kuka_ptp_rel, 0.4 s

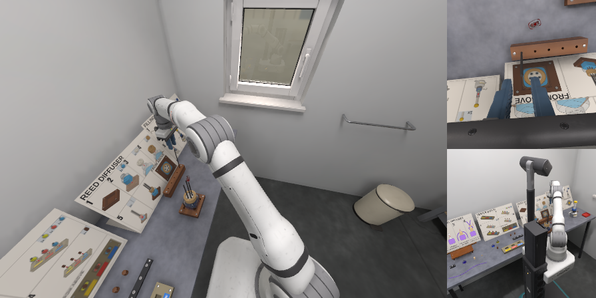R joints -53 51 55 0 74 144, 479 559 236, 0 0 -100, -100 1 0, 24. Torso joints 512. Base. Camera 2 169 766, 68 17 -71, 24 -97 0

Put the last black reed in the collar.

PTP_REL {A1 0.17, A2 0.20, A3 3.47, A4 0.95, A5 -4.91, A6 -0.53}
